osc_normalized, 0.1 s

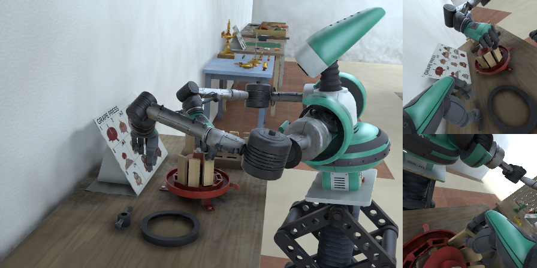R 396 156 172, -8 4 -100, -81 58 9, 7, tips 15 40 124, 22 63 127, 3 62 126, -10 40 66, -21 39 60. L 467 402 213, 0 0 -100, -45 89 0, 28, tips 15 -25 124, 23 -69 125, 6 -68 125, -10 -40 67, -22 -39 60. Base. Camera -129 1407 697, 38 -87 -32, -91 -42 4

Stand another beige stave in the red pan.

[0.000, 0.000, -0.014, 0.001, -0.003, 0.005, 1.00, 0.000, 0.000, 0.000, 0.000, 0.000, 0.000, 0.000, 0.000, 0.000, 0.000, 0.000, 0.000, 0.000, 0.000, 0.000, 0.000, 0.000, 0.000, 0.000, 0.000, 0.000, 0.41, 0.000, 0.000, 0.000, 0.000, 0.000, 0.000, 0.000, 0.000, 0.000, 0.000, 0.000, 0.000, 0.000, 0.000, 0.000, 0.000, 0.000, 0.000]
